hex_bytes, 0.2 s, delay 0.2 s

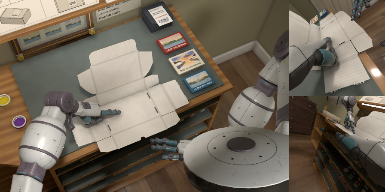R 181 1518 609, -37 93 -2, -88 -34 32, 35, tips 72 128 92, 38 177 119, 6 189 126. L -190 1443 731, -11 99 -6, -86 -12 -49, 0, tips 37 -102 107, 39 -185 109, 7 -50 80. Base. Camera 2261, 3 85 52, 100 -3 0

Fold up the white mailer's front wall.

7E686772684C7F9800B54800800800800800800800800800800800800800800800FFF8008008007F7809810800800800800800800
